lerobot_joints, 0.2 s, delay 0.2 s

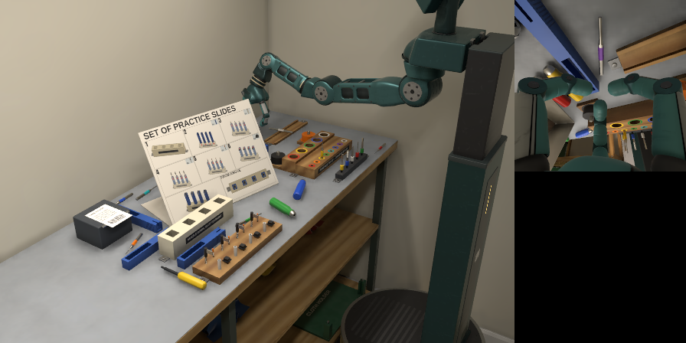R joints 5 70 39 29 -89 149, 676 12 80, -22 10 -97, -81 -58 12, 23, tips 0 -20 137, 17 10 137, -17 10 137. Torso joints 567. Base. Camera -468 1647 922, 51 -72 -46, -82 -57 -2
{"j1.pos": 5.1, "j2.pos": 70.5, "j3.pos": 38.6, "j4.pos": 28.8, "j5.pos": -88.6, "j6.pos": 148.9, "grip.pos": 16, "thumb_x.pos": 0.0, "thumb_y.pos": -19.9, "thumb_z.pos": 136.6, "index_x.pos": 17.2, "index_y.pos": 10.0, "index_z.pos": 136.5, "middle_x.pos": -17.0, "middle_y.pos": 9.8, "middle_z.pos": 136.6, "t1.pos": 567.1, "forward.pos": 0.0, "left.pos": 0.0, "turn_left.pos": 0.0}

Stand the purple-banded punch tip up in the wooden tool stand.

{"j1.pos": 5.1, "j2.pos": 71.1, "j3.pos": 39.1, "j4.pos": 28.8, "j5.pos": -89.6, "j6.pos": 149.5, "grip.pos": 15, "thumb_x.pos": 0.0, "thumb_y.pos": -19.9, "thumb_z.pos": 136.5, "index_x.pos": 17.4, "index_y.pos": 9.9, "index_z.pos": 136.4, "middle_x.pos": -16.9, "middle_y.pos": 10.2, "middle_z.pos": 136.5, "t1.pos": 532.6, "forward.pos": 0.1, "left.pos": 0.0, "turn_left.pos": 0.0}
